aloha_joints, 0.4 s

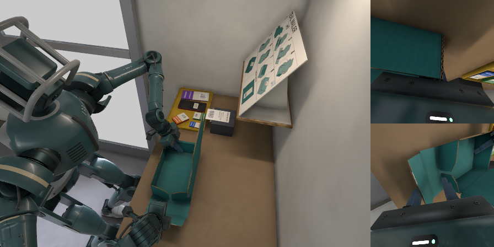R joints 63 58 -60 109 -78 73 -132, 440 -164 867, 4 58 -81, 5 81 58, 47. L joints 99 47 -113 127 -126 69 -93, 448 158 821, 50 -3 -86, 6 100 0, 10. Torso joints 281. Base. Camera 565 -461 1637, -10 69 -72, 99 15 0
[1.735, 0.823, -1.965, 2.223, -2.197, 1.202, -1.629, 0.09, 1.100, 1.017, -1.047, 1.904, -1.366, 1.275, -2.298, 0.43, 0.281, 0.000, 0.000, 0.000]

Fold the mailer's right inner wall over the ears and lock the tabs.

[1.702, 0.822, -1.989, 2.230, -2.279, 1.193, -1.589, 0.08, 1.075, 1.039, -1.044, 1.884, -1.349, 1.270, -2.345, 0.00, 0.280, 0.000, 0.000, 0.000]
